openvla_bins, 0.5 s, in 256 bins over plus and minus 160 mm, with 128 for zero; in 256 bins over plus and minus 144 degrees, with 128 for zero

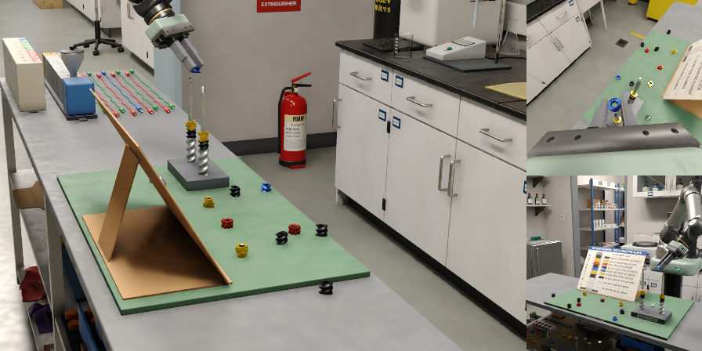R -157 -254 1975, 58 81 -9, -50 27 -82, 21. Base. Camera 661, 1 -95 -32

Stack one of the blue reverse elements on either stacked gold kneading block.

118 132 135 128 128 128 0 128 128 128
